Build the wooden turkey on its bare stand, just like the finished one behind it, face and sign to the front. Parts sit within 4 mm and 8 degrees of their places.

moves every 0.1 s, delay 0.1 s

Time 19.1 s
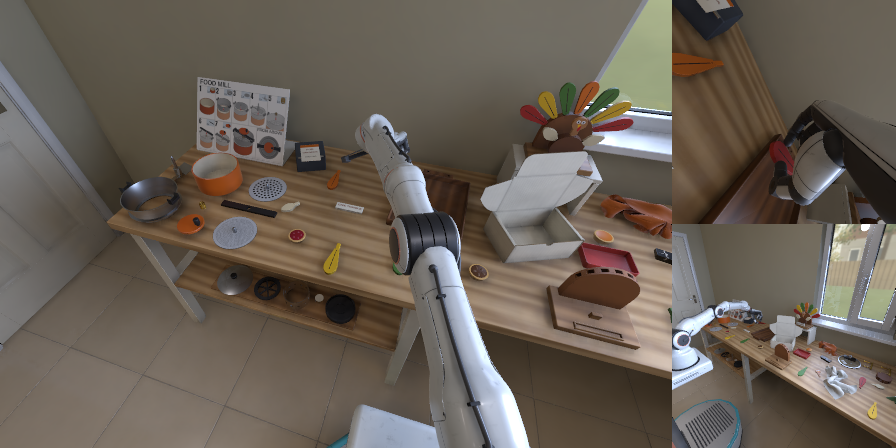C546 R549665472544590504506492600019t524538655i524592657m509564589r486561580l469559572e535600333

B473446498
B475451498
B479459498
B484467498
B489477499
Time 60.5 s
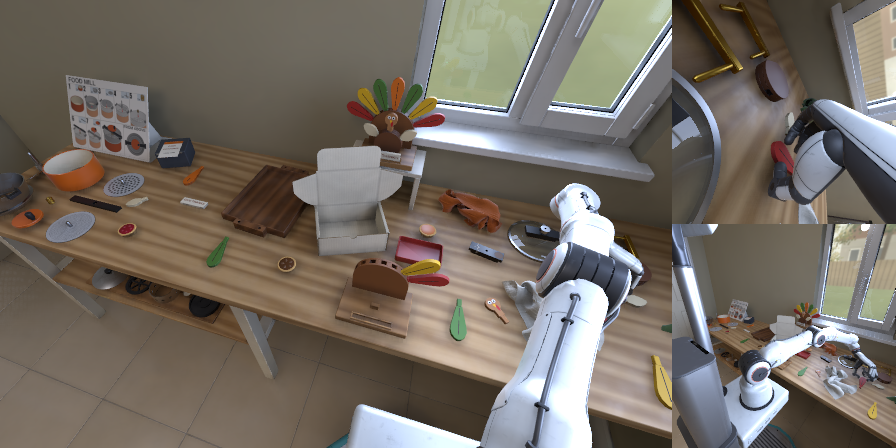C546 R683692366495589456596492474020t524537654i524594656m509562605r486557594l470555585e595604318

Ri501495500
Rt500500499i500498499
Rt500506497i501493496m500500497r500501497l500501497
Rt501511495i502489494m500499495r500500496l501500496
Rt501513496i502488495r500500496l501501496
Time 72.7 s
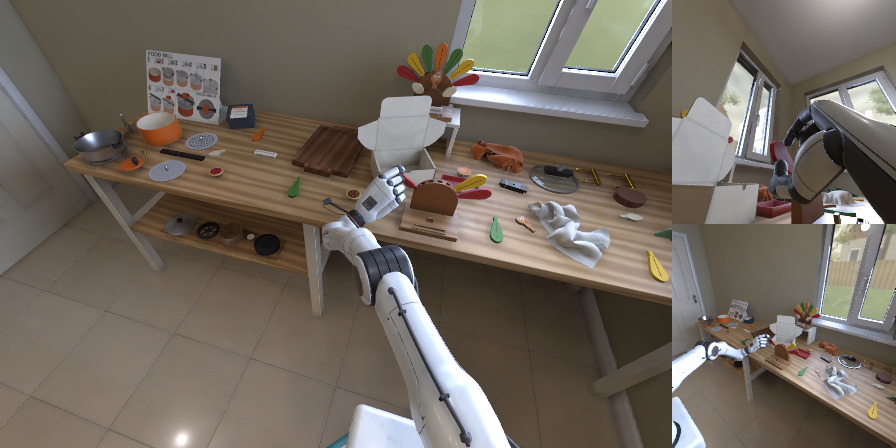C546 R550660457567512573536409481018t525540654i524593658m509564589r485561579l469559572e520622333

R507501497t501510496i502489495
R504501498t500503499i500496499
Rt500499500i500501500
R501501499i500502500
R501501499t499497500i499503500
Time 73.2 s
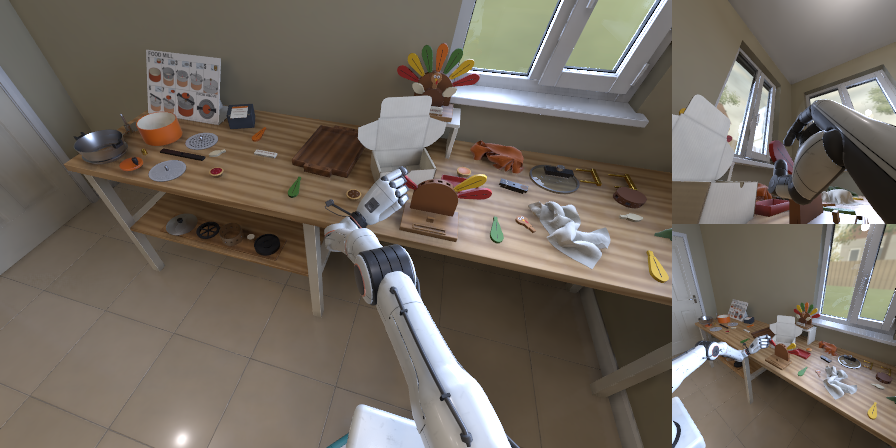C546 R551661456567512573536409481019t525539654i524593657m509564589r485561579l469559572e521623333

Rt499497500i499504500
Rt499495500i499505500
hold
Ri500502500
R500499497t500501500m500499505r500499502l500499502
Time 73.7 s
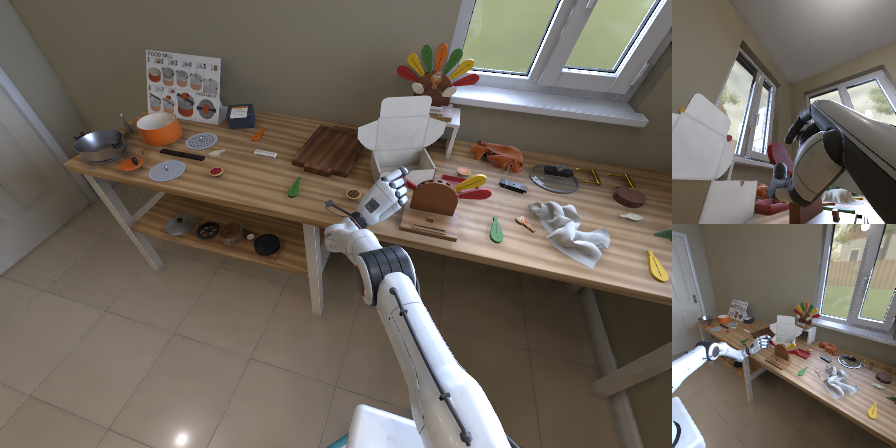C546 R551661456567512573536409481027t524534654i523599658m509564589r485561579l469559572e521623333

R496498492i500500499m500499508r500499505l500499505
R492497486i500499499m500501510r501495507l502496506
R490496482500501501500m500500509r500498509l502498507
R492496482499503503500m500499507r500500506l501500505
R500499485496507507500m500498506r500500506l500501504
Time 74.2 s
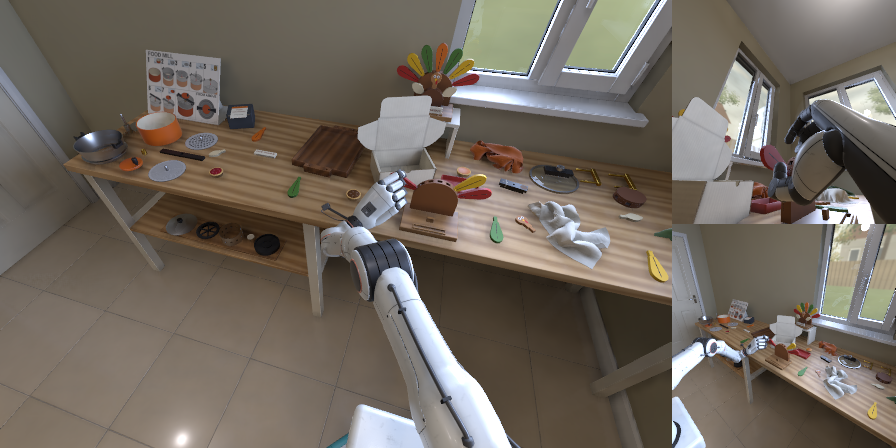C546 R547660450568513572538409481025t524535654i524599657m509563602r486558589l470556581e518616332

R511503488494510510500t499497501i500502500r500500503l500500503
R517504489494511512500t499496502i499504501
R519503489494511513500t499496502r500500502
R521502489493511514500l501499501
R523502490493511514500
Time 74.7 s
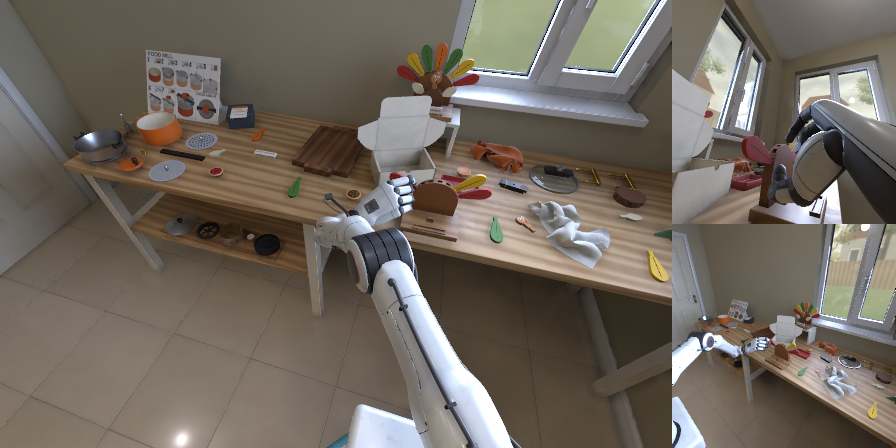C546 R556664443574536556554417483030t523531656i523602658m509562605r486557594l469556584e518607331

R526501490494511514500
R528502489494510515500
R531501489494509515500
R534501489495508515500
R539502488496508516500
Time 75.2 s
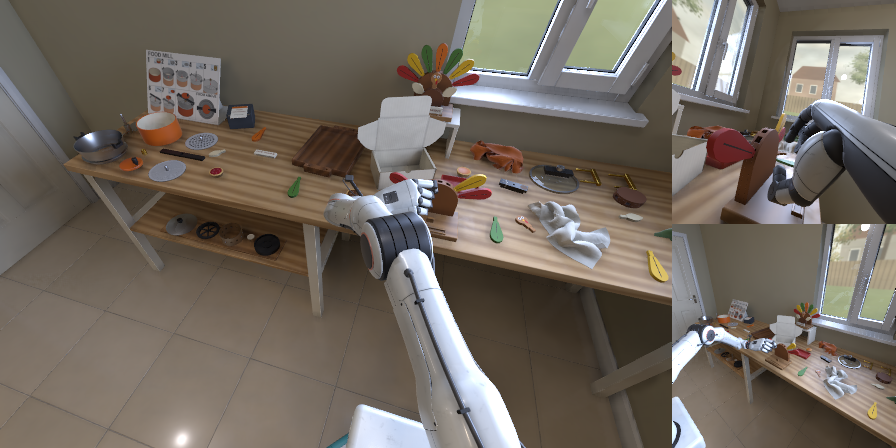C546 R572667438569561539571433480030t523531656i523602658m509562605r486557594l470555585e525595331

R542503487496507517500
R545503486497505517500
R548505484499504517500
R551507482502504517500
R551509481504503517500
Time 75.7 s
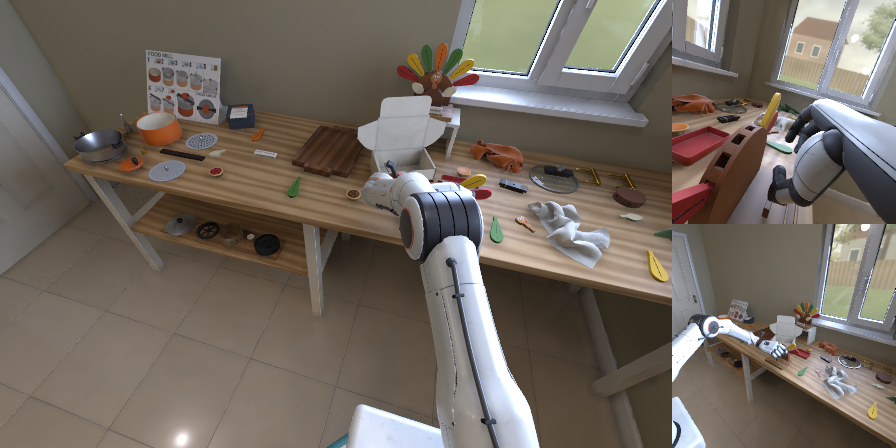C546 R595672430549581531587457475030t523531656i523602658m509562605r486557594l470555585e540580327

R550510480506502516500
R549512478507501515500
R546513478508500514500
R543512478508500513500
R535510480507500510500
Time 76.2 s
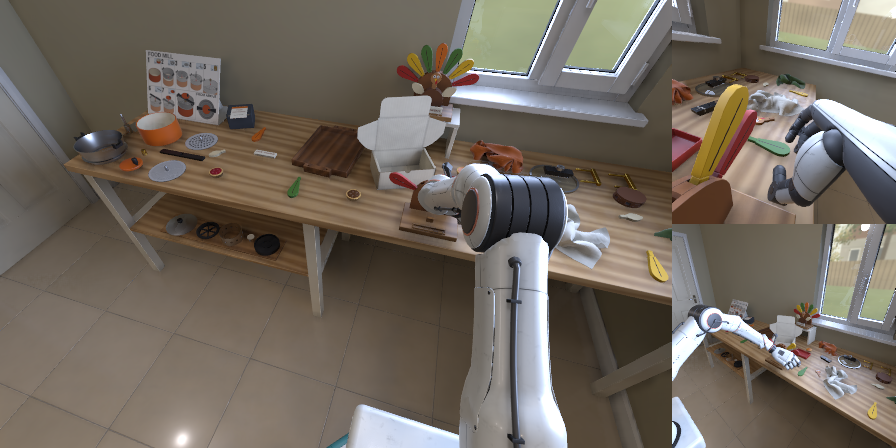C546 R620680420526587542594486470030t523531656i523602658m509562605r486557594l470555585e556568318

R526507484506500508500
R513503491
R504500497
R499499500
hold
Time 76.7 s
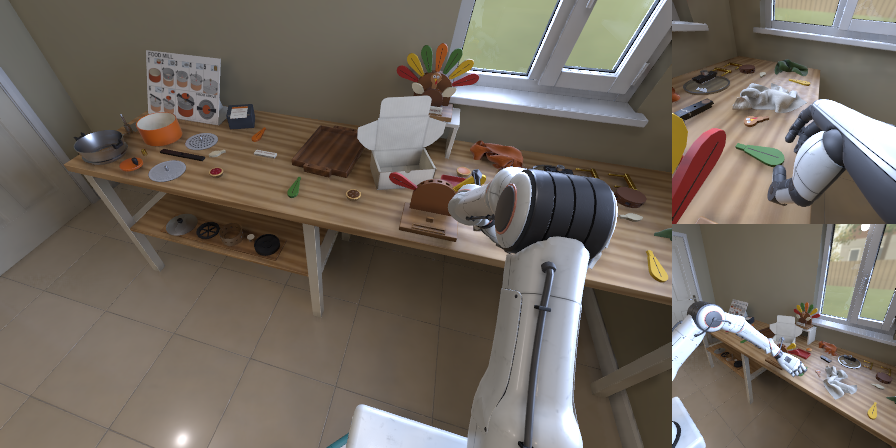C546 R626682416519586546595495470030t523531656i523603658m509562605r486557594l470555585e561565315

hold
hold
hold
R499500500
hold
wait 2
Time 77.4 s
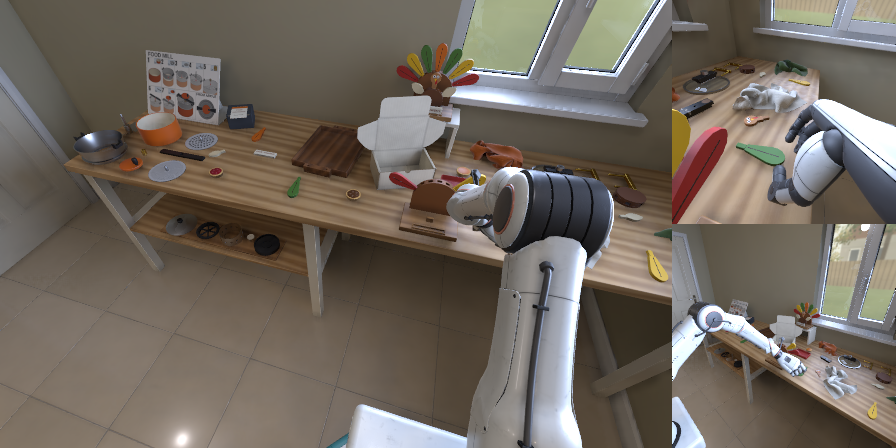C546 R626682417520586546595495469030t523531656i523603658m509562605r486557594l470555585e561565315

R507507505
R513515510500501500500
R514519511
R511516509
R506513504
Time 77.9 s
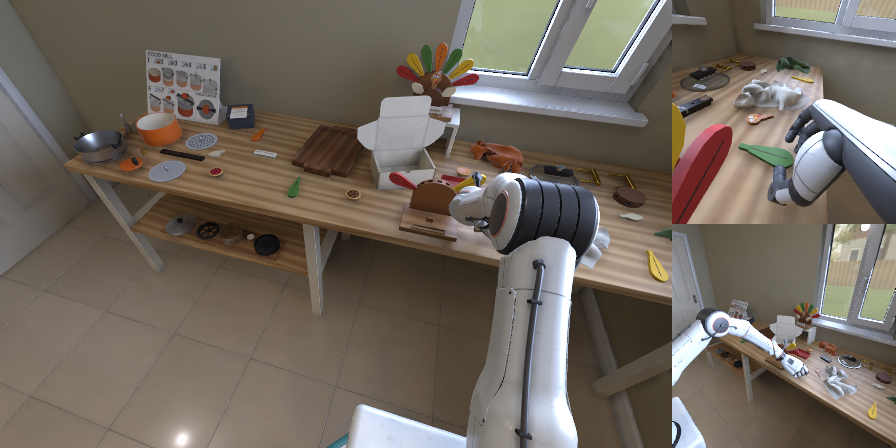C546 R631689421520587546595495469030t523531656i523603658m509562605r486557594l470555585e564573320

R502511500
R500508499
R500507499
hold
R500503499
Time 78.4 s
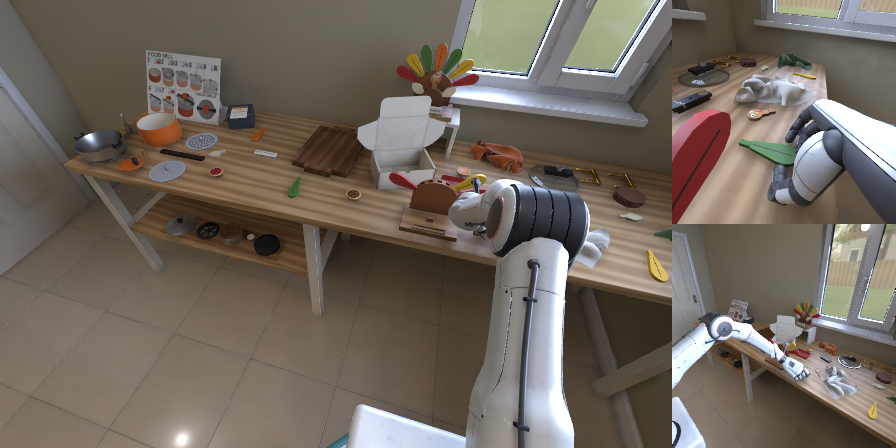C546 R632693422520586546595495469030t523531655i523603658m509562605r486557594l470555585e565576322

hold
Rt499499502
R501501499t500502500i501497499
R501498499t500504500i501495499
R501496499i501495499
R500495499t500503499i500496499
Ri500495500
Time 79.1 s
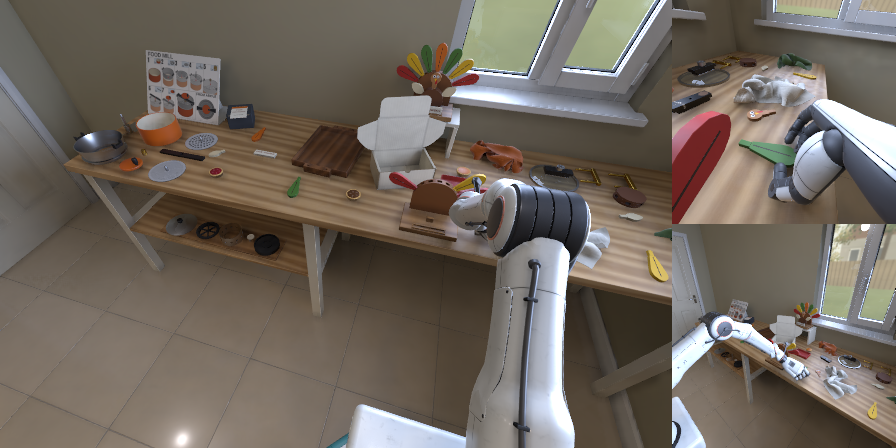C546 R632692422520586546595495469023t523535655i524597657m509562605r486557594l470555585e565576321

Rt500502499i500495500
Rt501504500i501495500
Rt501504500i501495500
Rt500499500i500499500
Rt500504498i501494497m500500498r500500498l500501499
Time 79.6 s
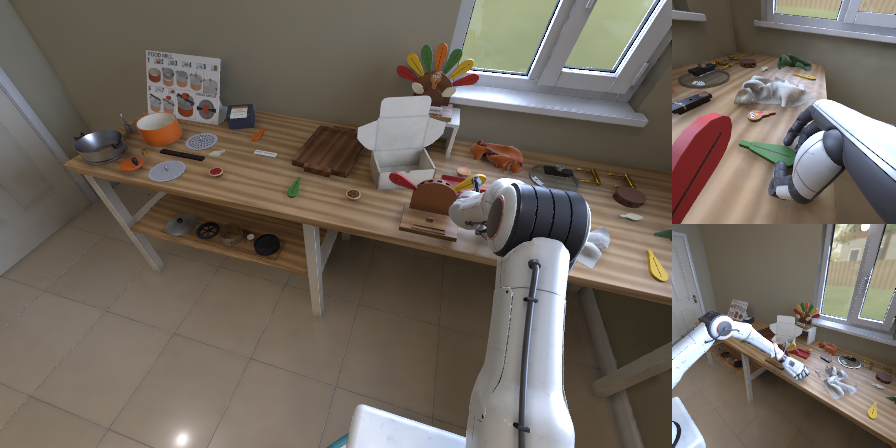C546 R632692422520586546595495469019t524537655i525593657m509562605r486557594l470555585e565575322

Rt500509496i501490495m500500495r500500496l501500496
Rt501514495i502487494r500500496l501501496
Rm500500495r500500496l501501496
R500498499t501515495i502486494m500500496r500500496l501501496
R500491499m500500496r500500496
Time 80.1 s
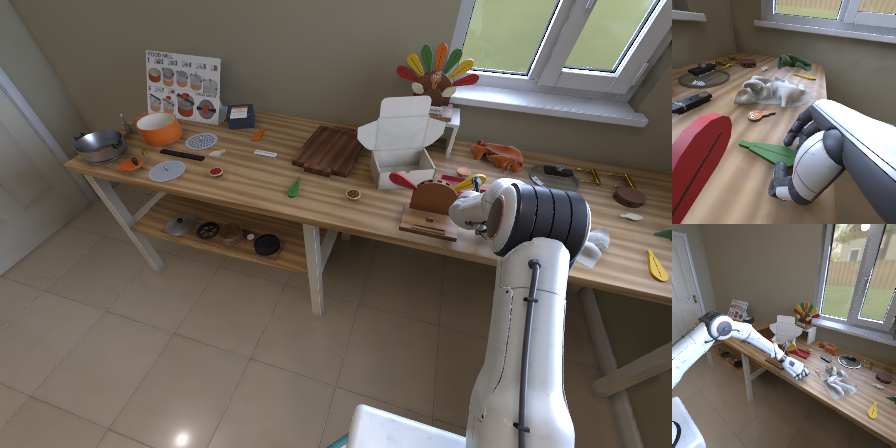C546 R632692422520586546595495469019t524537655i524592657m509562598r486557588l470557579e565575321

R501483499m500500496r500501496l500501497
R504476501500498498500m500500496r499501496l500501497
R509472503499496494500m500500496r499501496l500501497
R515470506499494490500m500500496r499501496l500501497
R520469509499492486500
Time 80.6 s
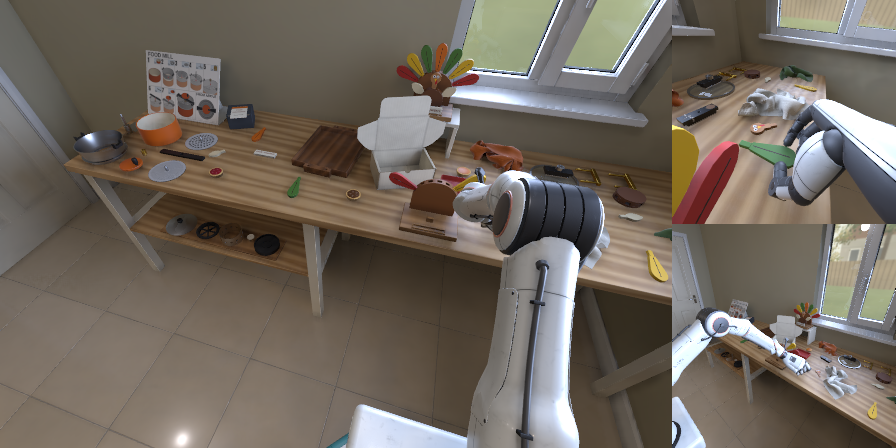C546 R636680423525585546596486474019t524537655i524592657m509562592r486558582l470558574e564571318

R522468511498491484500m500501497r500502498l500501498
R520468512499491484500
R518467513499490483500
R516468513500490483500t501516494m500501500r499502498
R513467514500490483500
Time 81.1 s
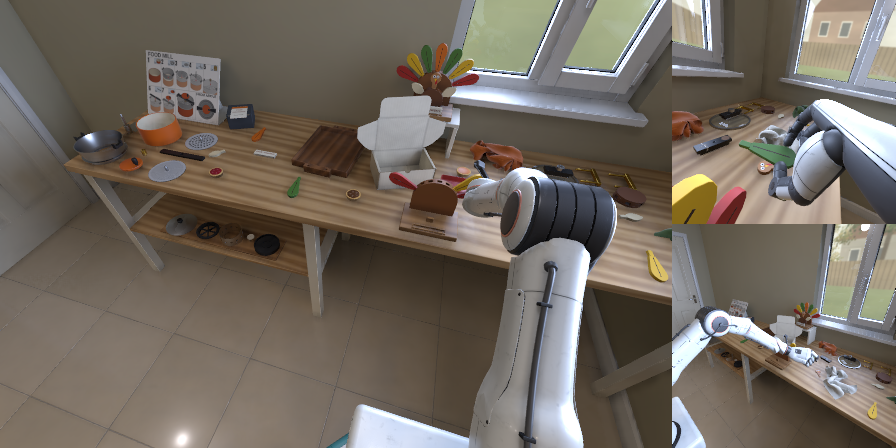C546 R647662431541577549590458492020t524537655i524592657m509563589r486560580l469559572e566569317

R511468514500490484500
R508467515500490484500
R506468515500490484500
R504469514500490484500
R502470514500489484500
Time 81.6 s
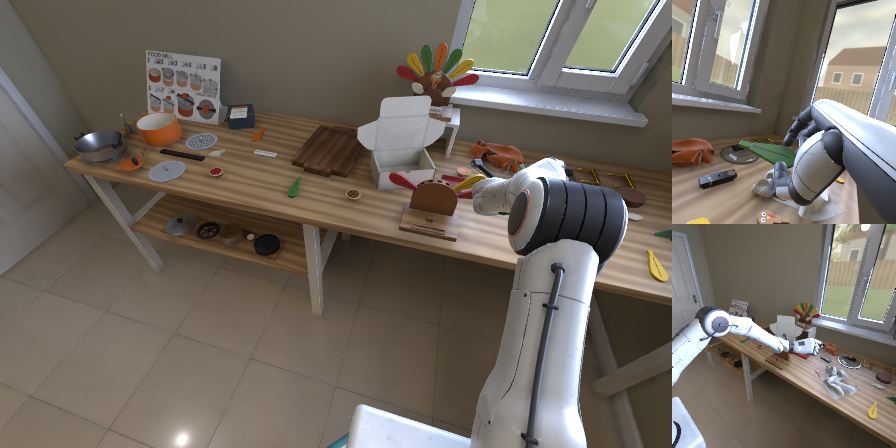C546 R652645439552564556574433509020t524537655i524592657m509564589r485561579l469559572e568569316

R499471514500489484500
R497472514500489485500
R495474513500488485500
R494474512500488485500
R491476512500488485500
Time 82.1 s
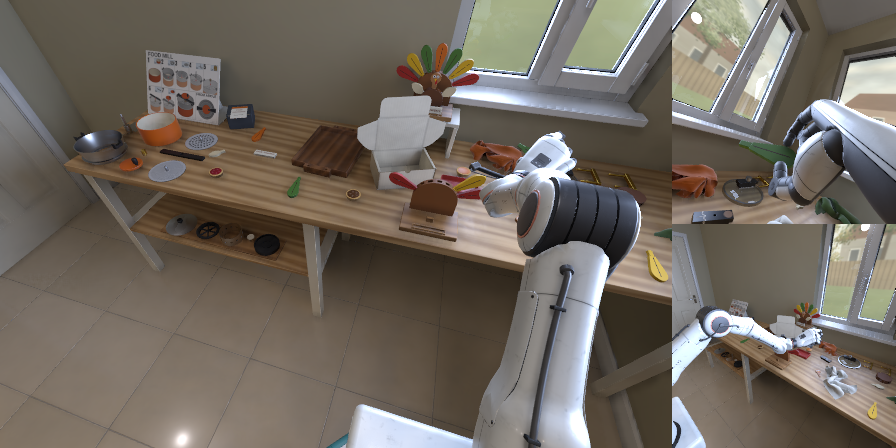C546 R650629448556550566548415523020t524537655i524592657m509564589r485561579l469559572e570568314

R489478512499488485500
R488481510499488486500
R487481509499487486500
R485484508498487486500
R483486508498487486500
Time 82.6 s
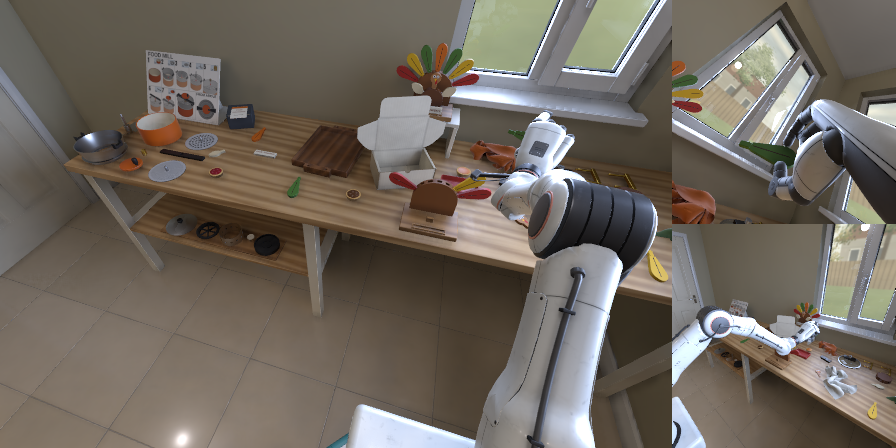C546 R643618454552537577517407534020t524537655i524592657m509564589r485561579l469559572e573567313

R482488506498487487500
R482489504498487487500
R480491503498487487500
R479494502497486487500
R480496500496486487500
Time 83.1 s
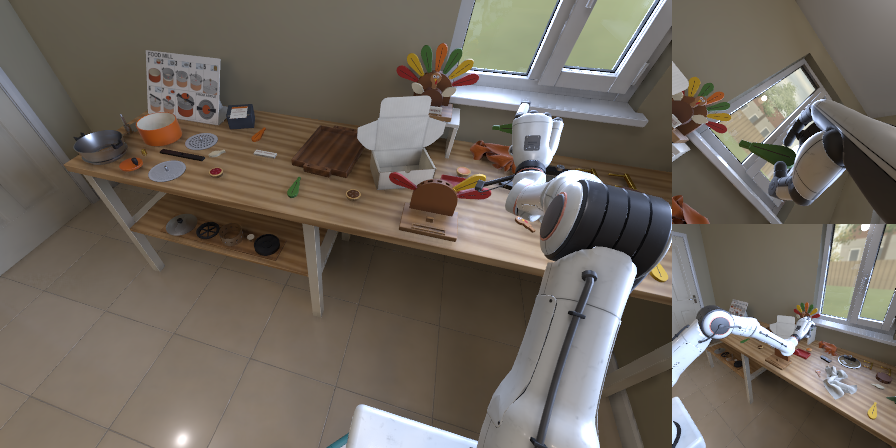C546 R631613458542529586484409539020t524537655i524592657m509564589r485561579l469559572e576567311

R480498499496486487500
R479500497496486488500
R480502495496487488500
R480504494495487488500
R479506493494486488500
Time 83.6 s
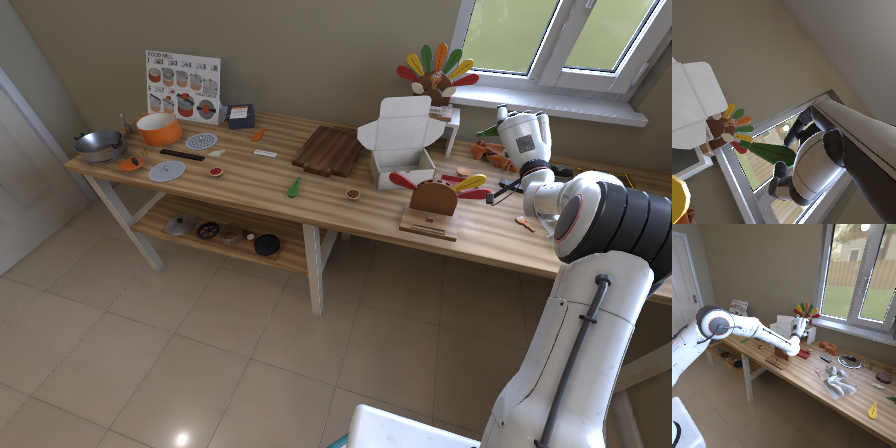C546 R619614457528528592453420539020t524537655i524592657m509564589r485561579l469559572e578565308

R480508490494486488500
R481509488494486488500
R481510488494487488500
R481511487493487488500
R482512485493487488500
